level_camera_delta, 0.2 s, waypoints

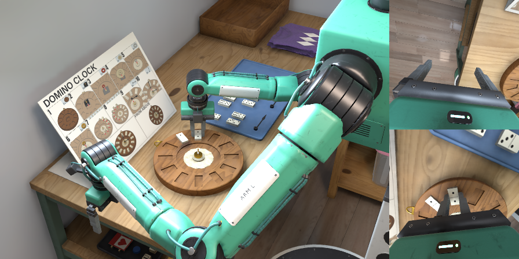R -10 1110 1321, 0 100 0, 100 0 1, 24. L -247 1034 894, 0 100 0, 49 0 87, 110. Base. Camera 1155, -1 64 77, 100 2 0

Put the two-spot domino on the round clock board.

R500501500500500500514 L500500500 B500500500
